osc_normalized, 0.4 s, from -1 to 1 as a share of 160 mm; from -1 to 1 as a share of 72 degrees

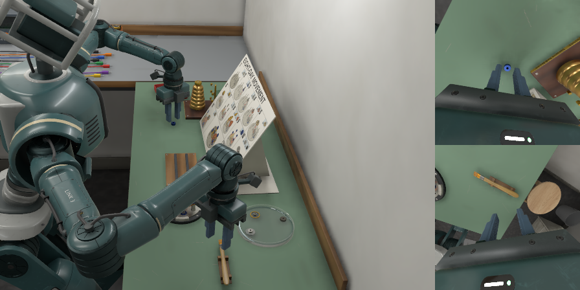R 400 -369 141, 0 0 -100, 56 -83 0, 40. L 383 364 32, 0 -1 -100, 87 49 0, 26. Base. Camera 201 -1179 935, 18 82 -55, 98 -19 5

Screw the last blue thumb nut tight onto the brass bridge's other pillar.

[0.000, 0.000, 0.000, 0.000, 0.000, 0.000, 0.28, 0.004, -0.008, -0.102, 0.000, 0.000, -0.003, 0.53, 0.000, 0.000, 0.000]
